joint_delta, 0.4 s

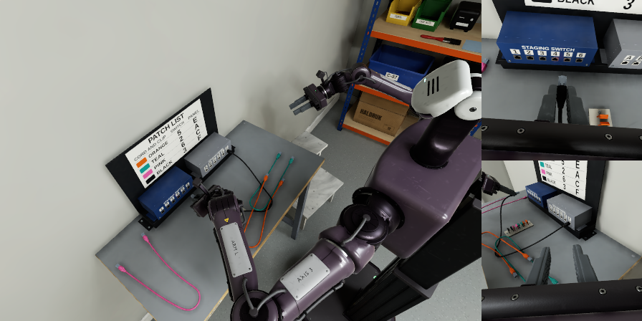R joints 36 63 -26 107 -51 19 -118, 555 -158 235, 42 82 -39, 89 -45 0, 30. L joints 89 86 -98 118 -37 -30 -67, 562 374 137, 75 6 -66, 9 -100 1, 13. Torso joints 733. Base. Camera 42 587 965, 50 -41 -76, -69 -72 -6

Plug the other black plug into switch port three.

L412491445374767603323488 B500500500
